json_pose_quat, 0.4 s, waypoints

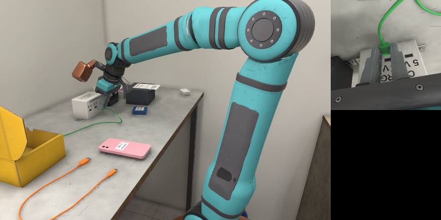R 511 -262 908, 39 -7 -92, 17 99 0, 15. Base. Camera 109 602 1248, 15 -92 -36, -99 -17 1
{"arm": {"position": [0.511, -0.262, 0.908], "rotation": [0.202, 0.084, 0.976, -0.017], "gripper": 0.015}, "base": [0.000, 0.000, 0.000]}

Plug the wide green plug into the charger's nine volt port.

{"arm": {"position": [0.524, -0.266, 0.908], "rotation": [0.203, 0.080, 0.976, -0.017], "gripper": 0.000}}
